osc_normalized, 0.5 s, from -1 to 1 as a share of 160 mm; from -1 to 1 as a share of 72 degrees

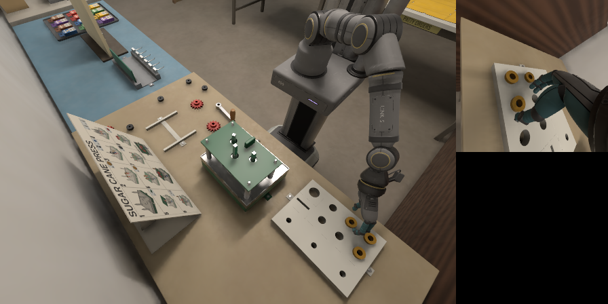R 438 469 64, 0 0 -100, 82 57 0, 57, tips 13 5 105, 17 75 106, 4 73 105. Base. Camera 846 324 718, -38 -40 -83, -71 70 -1

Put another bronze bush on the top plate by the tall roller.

[-0.001, 0.004, -0.162, 0.000, 0.000, 0.000, -0.04, 0.001, 0.033, 0.000, 0.000, -0.030, 0.000, 0.000, -0.045, 0.000, 0.000, 0.000, 0.000]
